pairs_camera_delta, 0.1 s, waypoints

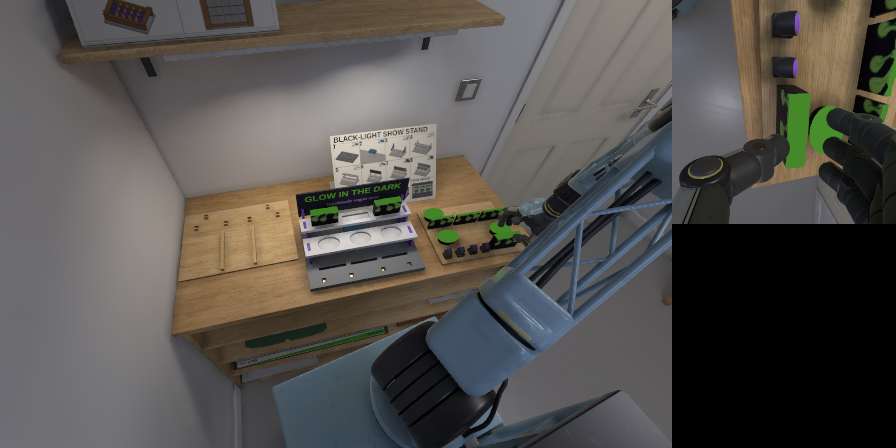R 609 36 1027, -4 44 90, -15 -89 43, 33, tips 0 -7 173, 30 49 178, 0 49 178, -30 49 178. Base. Camera 1780, 0 -64 -77

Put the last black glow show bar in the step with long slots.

position x=+0 y=+19 z=+23 rotation rx=+0.4 ry=+0.3 rz=+0.2 grip=-1 thumb thumb_x=+0 thumb_y=+0 thumb_z=+0 index index_x=+0 index_y=-1 index_z=+0 middle middle_x=+0 middle_y=+0 middle_z=+0 ring ring_x=+0 ring_y=+0 ring_z=+0 | base forward=+0 left=+0 turn_left=+0.0
